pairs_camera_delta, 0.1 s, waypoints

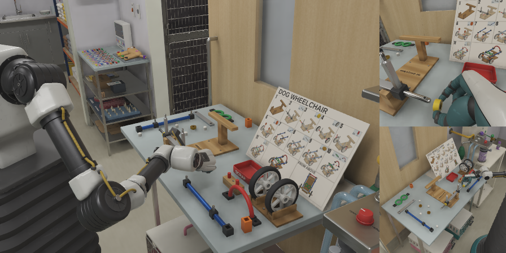R 25 139 1288, -24 45 86, 86 -31 40, 10, tips 15 29 124, 16 63 126, 6 45 63, -10 43 56, -22 41 51. Base. Camera 734, -5 -91 -42

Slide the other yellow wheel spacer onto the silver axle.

position x=-1 y=-2 z=+0 rotation rx=+1.6 ry=+0.7 rz=+3.8 grip=-10 thumb thumb_x=+1 thumb_y=+10 thumb_z=-3 index index_x=+2 index_y=-10 index_z=-3 middle middle_x=+0 middle_y=+0 middle_z=+0 ring ring_x=+0 ring_y=+0 ring_z=+0 little little_x=+1 little_y=-1 little_z=+0 | base forward=+0 left=+0 turn_left=+0.0
